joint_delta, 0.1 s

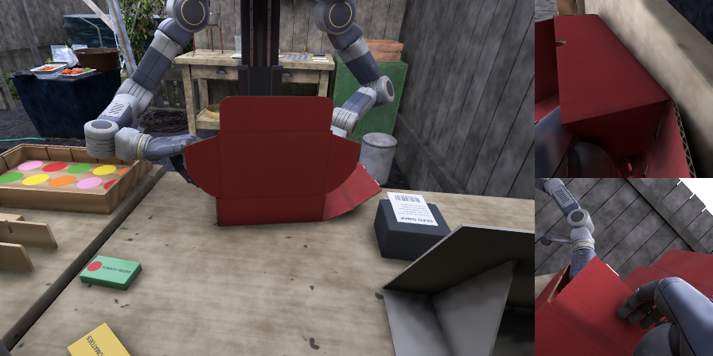R joints 66 40 -76 73 117 -81 -100, 448 -138 105, 14 66 -74, -4 75 66, 58, tips 15 10 124, 21 82 126, 4 84 125, -12 84 122, -28 86 109. L joints 95 36 -128 106 39 -24 -78, 446 113 26, 78 6 -62, -5 100 4, 0, tips 15 -43 124, 21 -55 126, 5 -53 125, -12 -51 120, -27 -50 109. Torso joints 587. Base. Camera 1078 -40 445, -87 6 -49, 5 100 2

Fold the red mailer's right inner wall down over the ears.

R478523469560426572565499t500501500i500501500m500499500r500500500l500499500 L497501497489506510497501t507465480i499516493m500511494r500503499l500501500 B500500500
